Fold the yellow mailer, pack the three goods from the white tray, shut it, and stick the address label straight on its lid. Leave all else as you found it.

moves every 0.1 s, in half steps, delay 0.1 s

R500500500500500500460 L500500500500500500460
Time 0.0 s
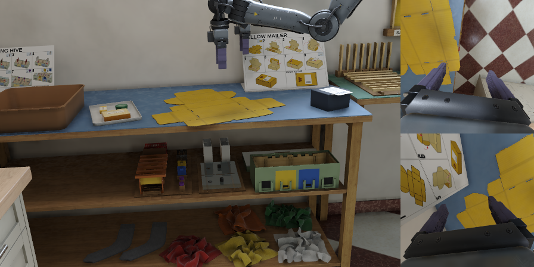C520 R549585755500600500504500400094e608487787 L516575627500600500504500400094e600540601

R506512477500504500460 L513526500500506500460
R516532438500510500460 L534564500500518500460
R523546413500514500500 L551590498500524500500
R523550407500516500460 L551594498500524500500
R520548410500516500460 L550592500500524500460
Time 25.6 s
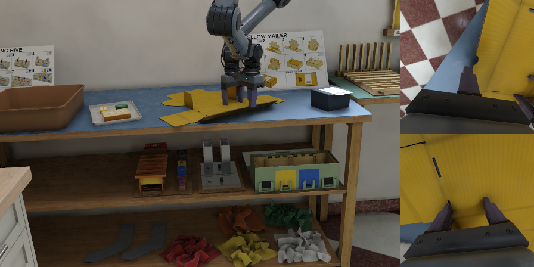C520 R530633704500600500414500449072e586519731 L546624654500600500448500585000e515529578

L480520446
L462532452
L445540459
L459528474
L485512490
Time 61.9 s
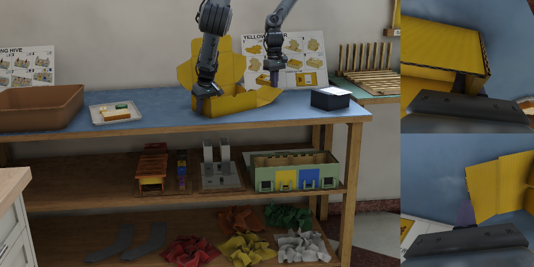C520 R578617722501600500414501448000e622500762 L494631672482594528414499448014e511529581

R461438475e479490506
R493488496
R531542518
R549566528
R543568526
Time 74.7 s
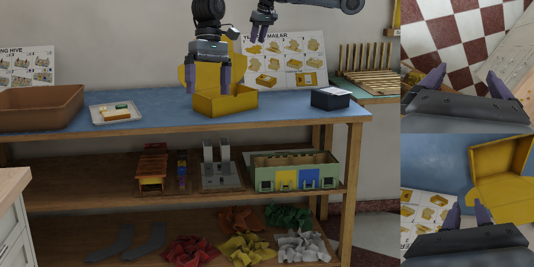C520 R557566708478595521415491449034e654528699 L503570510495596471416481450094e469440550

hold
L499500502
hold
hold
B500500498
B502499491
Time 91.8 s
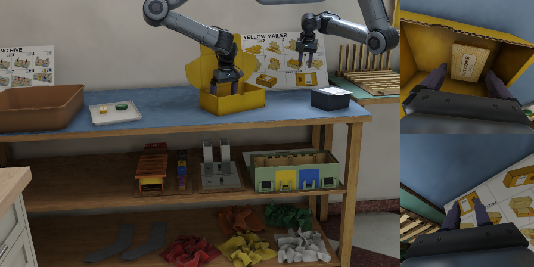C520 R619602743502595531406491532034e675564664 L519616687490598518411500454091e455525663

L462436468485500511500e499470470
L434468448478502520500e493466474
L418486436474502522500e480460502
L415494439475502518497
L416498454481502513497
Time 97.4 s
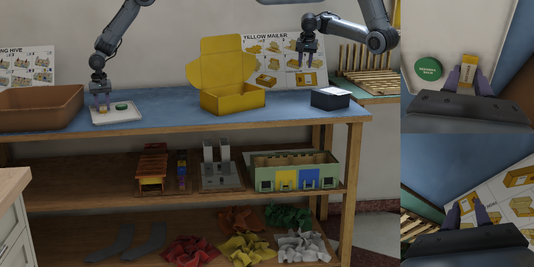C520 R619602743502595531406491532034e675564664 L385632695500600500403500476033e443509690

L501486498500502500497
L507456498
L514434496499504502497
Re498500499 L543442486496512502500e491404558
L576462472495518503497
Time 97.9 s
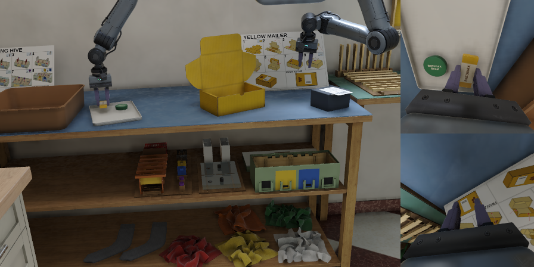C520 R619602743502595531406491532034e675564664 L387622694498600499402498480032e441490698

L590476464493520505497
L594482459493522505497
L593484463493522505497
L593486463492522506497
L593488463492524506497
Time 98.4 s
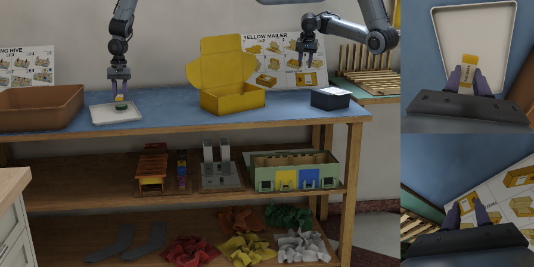C520 R619602743502595531406491532034e675564664 L412615684492599494400492500032e443476710

L593486463492524504497
L593486463492522504497
L594486466492522506497
L594486466492522506497e501504508
L592486465493522505497
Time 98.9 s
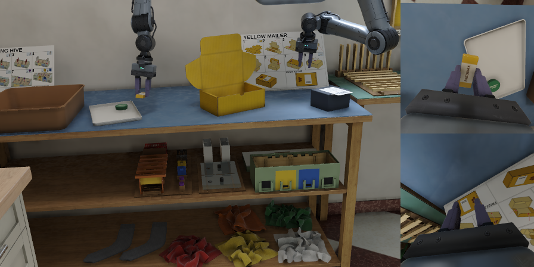C520 R619602743502595531406491532034e676564664 L438611674484598489404487523032e444474713

L592486465493524505497
L592484465492524506497
L594486469492524506497e489530457
L596490479495526503497
L595494493496530502497
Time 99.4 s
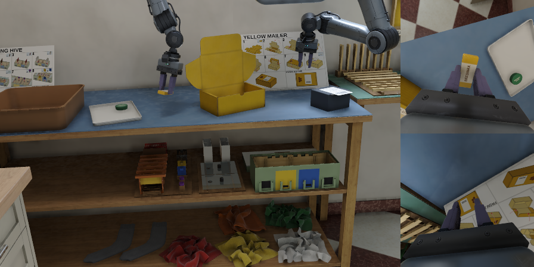C520 R619602743502595531406491532034e675564664 L464607665475596487413484546032e441481704

L591496506496534502500
L582500514497532500500
L567502514498528499500
L558502515498526499500
L547500513498520499500
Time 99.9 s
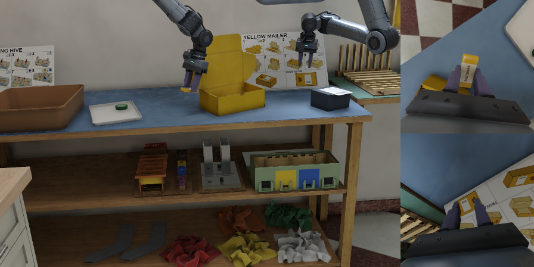C520 R619602743502595531406491532034e675564664 L487606667472596491429486569032e442499685

L534500510500514500500
L527502512500512500500
L527502512500510500497
L531502513501510498500e532544433
L536502510503512497497e545528397
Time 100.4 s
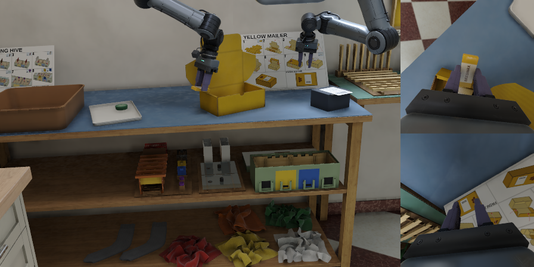C520 R619602743502595531406491532034e675564664 L497606670473596494438487577032e448513668

L538502511503512497500e567512363
L549502523503512497500e596516348
L561502533507512495500e616526365
L579502543509512492500e626540389
L590502549512512489500e632542414
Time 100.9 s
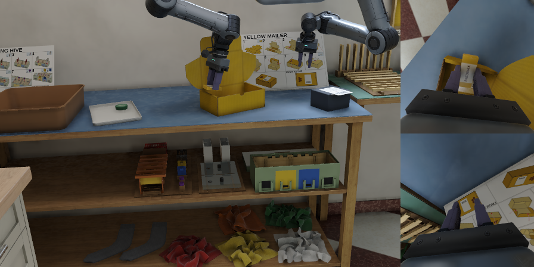C520 R619602743502595531406492532034e675564664 L512607676477597500446487583032e475520632

L595502551512512486500e636532431
L597504552512510486500e636522444
L593504551512510486500e614524470
L588502548510510488500e582534493
L560500534508506491497
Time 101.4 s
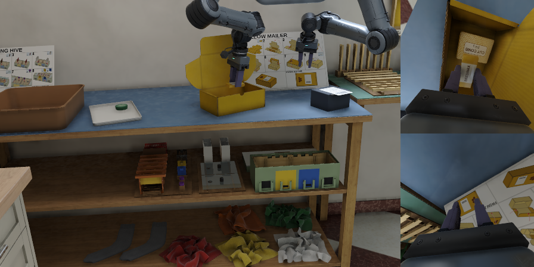C520 R619602743502595531406492532034e675564664 L537608689489599511452485587032e508529620

L527500515504502495497
L506500502501502498497
L501500498501502498497
L500498500500500500497
L500498500500500500497
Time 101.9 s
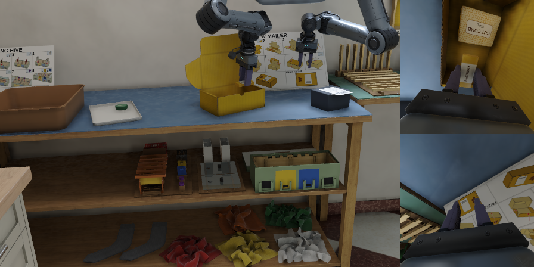C520 R619602743502595531406491532034e675564664 L543608692493599514454484587032e510530621

hold
L498500499500500500497
L498500499500500500497
L500500500500500500497
L500500500500500500497
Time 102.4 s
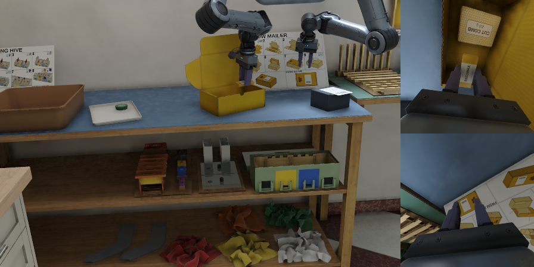C520 R619602743502595531406491532034e675564664 L543608692493599514454484587032e509530621

hold
L500500500500500500497
L500502500498500499497
L502530501493500496497
L502566501485500493500
L502584501482500490500
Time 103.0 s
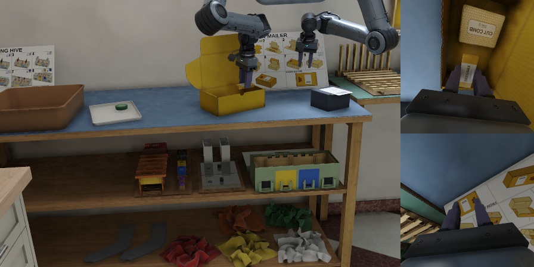C520 R619602743502595531406492532034e675564664 L544615692495600508454490588032e507534624

L499584502485500490500e454516527
L497570497490500494500e481500507
L499550494495500496510e503494497
L501528498498500499509
hold
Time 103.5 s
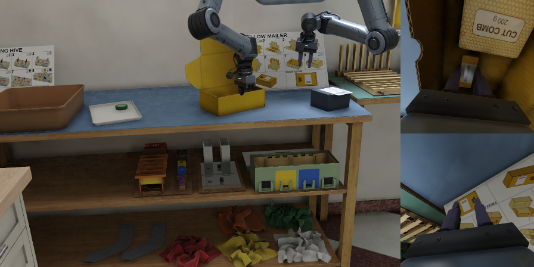C520 R619602743502595531406491532034e675564664 L543632692499600500453500588032e502537628

L502502501
hold
hold
hold
hold
hold
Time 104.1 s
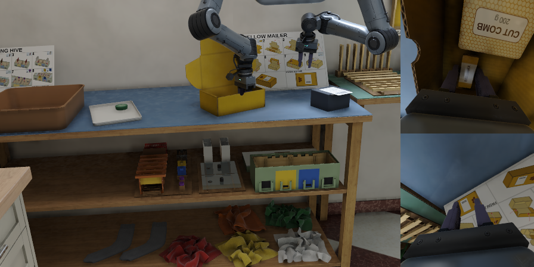C520 R619602743502595531406491532034e675564664 L543632692499600500453500589041e503537628

hold
L502454501506500502500e495494496
L502412501512500505500e504490493
L494400495514500509500e533476473
L483404489515498513500e547456456
L451432472507494516500
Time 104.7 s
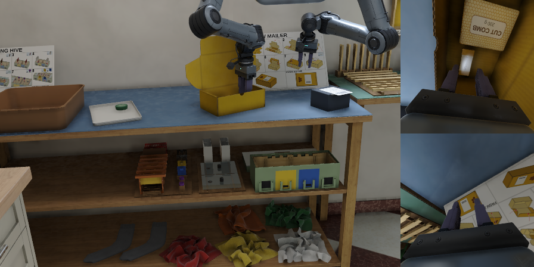C520 R619602743502595531406491532034e675564664 L543614692496599509453490588041e507531622

L415468458496492517500e446456486
L399486455492492516500e395468519
L398494454490490515540e368474546
L399496452488490514540e357470568
L402498452488490514540e356464588
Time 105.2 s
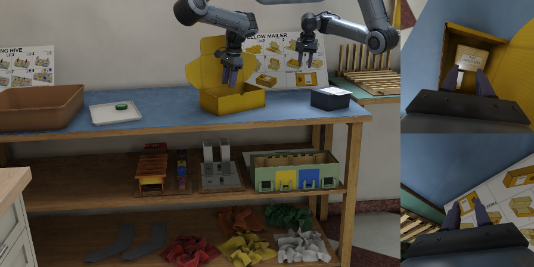C520 R619602743502595531406491532034e675564664 L519607681480598504448486585041e478520630

L411498460491488511540e362454609
L420498465494488508540e373442631
L426498470495488506500e388434646
L437498476495486503500e413432657
L446500481497486500500e437434656
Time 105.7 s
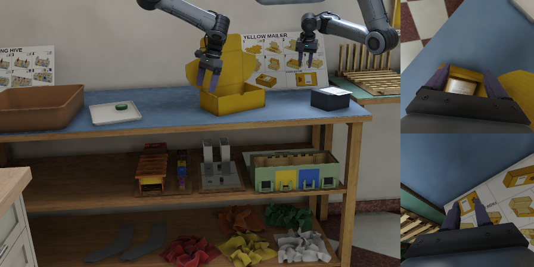C520 R619602743502595531406491532034e675564664 L496607671472596495441487579082e446504667

Re503498503 L450500482499486502500e460442641
L445498478497484500500
L431500476498480499500
L420500475500478497500e501438595
L411502485503476497500e503440568
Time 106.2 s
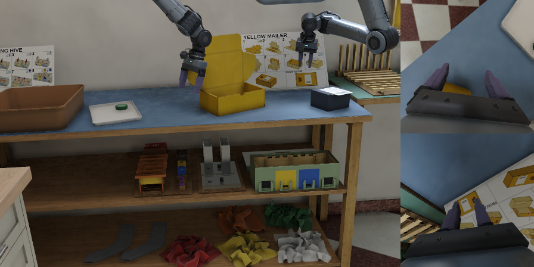C520 R619602743502595531406491532034e675564664 L478607665473596490429487569083e441488700

L403506500505474494500e509436555
L405510523508478491500
L410514542512482489500
L415516552513482487500
L414516556513482487500
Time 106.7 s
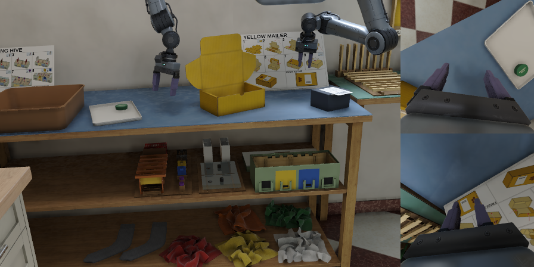C520 R619602743502595531406491532034e675564664 L452609671482598493416488552083e443475711

L414516556515484489500
L413516555515484489500
L414516553513484487500
L414516556515484489500
L413516555515484489500
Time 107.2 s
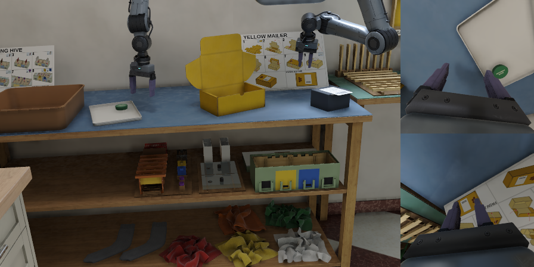C520 R619602743502595531406491532034e675564664 L427614686494600504407493537083e443475709

L414516553515484489500
L415514554515484489500
L423512548513486490500
L452508530508490494500
L483504511
